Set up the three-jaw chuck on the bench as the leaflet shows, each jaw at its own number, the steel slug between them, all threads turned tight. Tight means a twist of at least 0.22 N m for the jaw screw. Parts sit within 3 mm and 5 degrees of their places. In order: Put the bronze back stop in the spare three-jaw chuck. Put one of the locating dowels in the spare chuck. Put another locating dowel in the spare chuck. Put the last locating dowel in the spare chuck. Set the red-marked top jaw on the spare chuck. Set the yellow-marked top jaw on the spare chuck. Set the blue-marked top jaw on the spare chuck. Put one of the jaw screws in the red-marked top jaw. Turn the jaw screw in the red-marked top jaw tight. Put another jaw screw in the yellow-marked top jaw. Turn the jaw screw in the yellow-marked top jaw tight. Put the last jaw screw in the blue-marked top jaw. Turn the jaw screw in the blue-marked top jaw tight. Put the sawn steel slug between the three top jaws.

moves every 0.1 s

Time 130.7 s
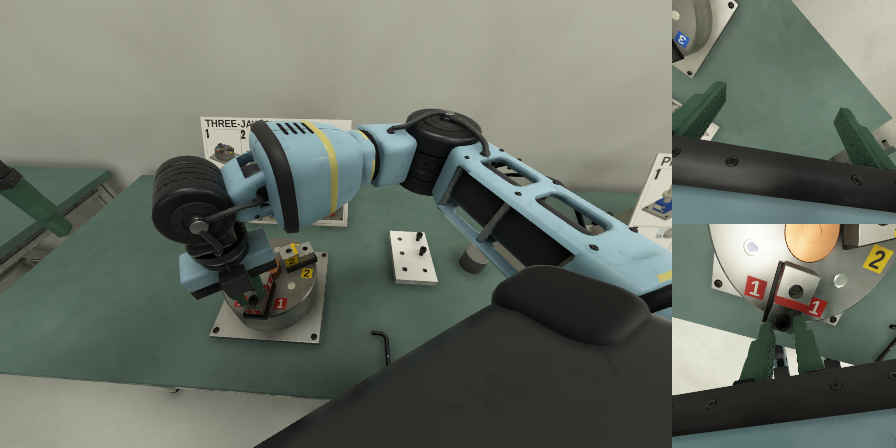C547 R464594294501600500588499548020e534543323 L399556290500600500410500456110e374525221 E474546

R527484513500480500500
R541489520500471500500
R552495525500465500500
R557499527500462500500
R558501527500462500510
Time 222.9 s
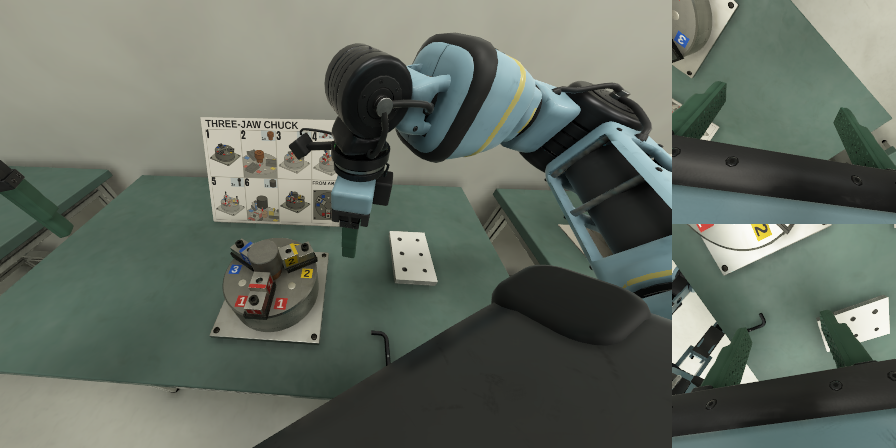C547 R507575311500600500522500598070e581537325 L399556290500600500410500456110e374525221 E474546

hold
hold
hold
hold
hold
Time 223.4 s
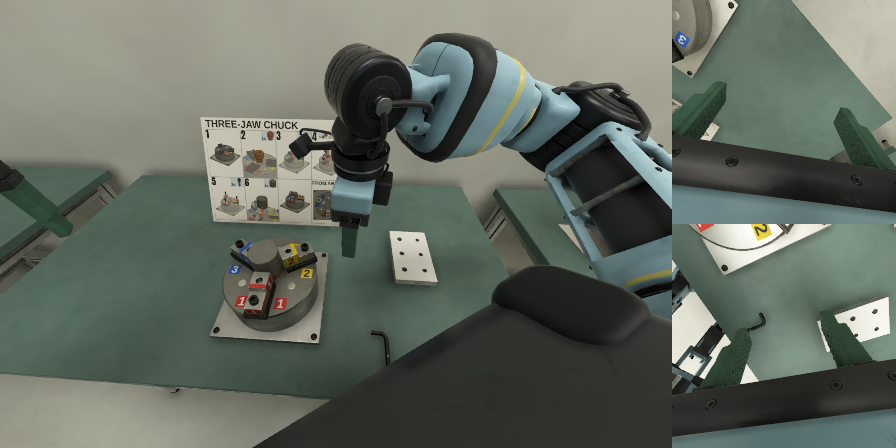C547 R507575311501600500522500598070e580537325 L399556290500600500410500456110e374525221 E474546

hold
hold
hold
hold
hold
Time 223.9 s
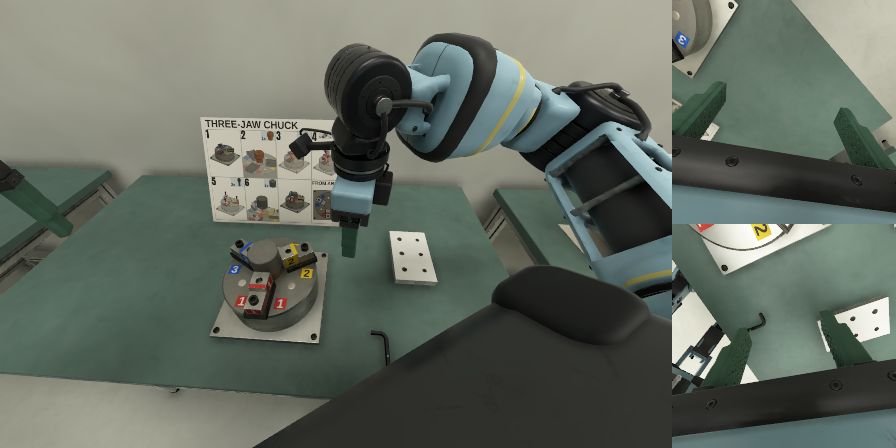C547 R507575311500600500522500598070e580537325 L399556290500600500410500456110e374525221 E474546

done
